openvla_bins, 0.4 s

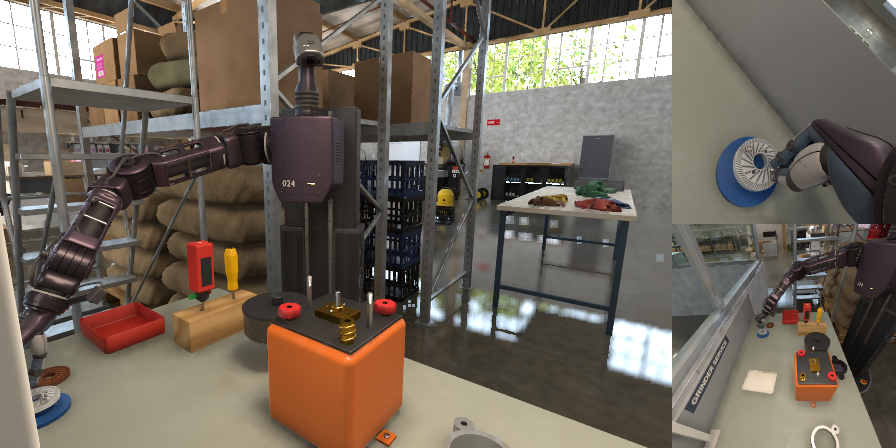R -502 259 585, 0 98 18, -41 16 -90, 1, tips 12 31 105, 20 42 106, 6 47 105, -8 34 53, -18 33 48. Base. Camera 409, 0 -98 -18

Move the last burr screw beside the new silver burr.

130 128 128 128 128 128 0 128 128 128 128 128 128 128 128 128 128 128 128 128 128 128 128 128 128
